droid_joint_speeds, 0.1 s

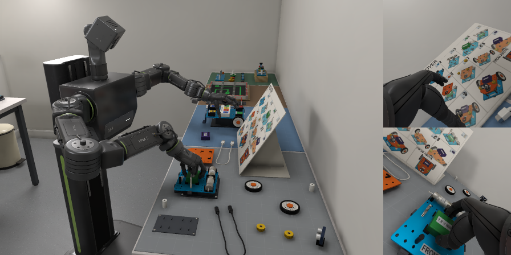R joints 83 45 -93 124 45 -67 76, 485 -74 51, 2 11 -99, 97 23 4, 39, tips 12 14 104, 19 65 105, 5 65 105, -8 35 48, -18 35 43. L joints 95 102 -104 137 15 -43 77, 468 382 143, 56 6 -83, -82 -10 -56, 81, tips 13 11 103, 20 -89 104, 5 -89 105, -9 -33 56, -18 -32 50. Torso joints 617. Base. Camera 889 -981 645, -38 84 -38, 91 40 -1

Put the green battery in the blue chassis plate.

[-0.01, 0.00, 0.00, 0.00, 0.00, 0.00, 0.00, 0.70, 0.000, 0.000, 0.000, 0.000, 0.000, 0.000, 0.000, 0.000, 0.000, 0.000, 0.000, 0.000, 0.000, 0.000, 0.000, 0.00, 0.00, 0.00, 0.00, 0.00, 0.00, 0.00, 0.00, 0.000, 0.000, 0.000, 0.000, 0.000, 0.000, 0.000, 0.000, 0.000, 0.000, 0.000, 0.000, 0.000, 0.000, 0.000, 0.000, 0.000, 0.000, 0.00]
